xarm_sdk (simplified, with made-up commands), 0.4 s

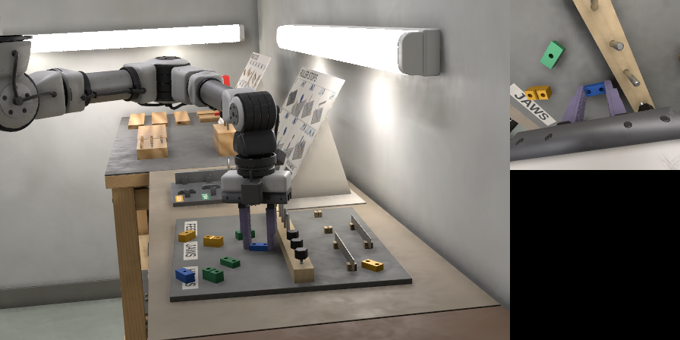R 665 -128 24, 0 0 -100, 93 -37 0, 31. Base. Camera 511 -1314 404, 12 97 -21, 99 -14 -5
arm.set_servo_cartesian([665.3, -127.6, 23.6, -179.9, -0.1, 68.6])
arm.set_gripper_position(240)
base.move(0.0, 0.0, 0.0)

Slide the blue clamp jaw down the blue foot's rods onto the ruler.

arm.set_servo_cartesian([665.3, -73.3, 55.2, -180.2, -0.1, 70.8])
arm.set_gripper_position(8)
base.move(0.1, 0.0, 0.0)
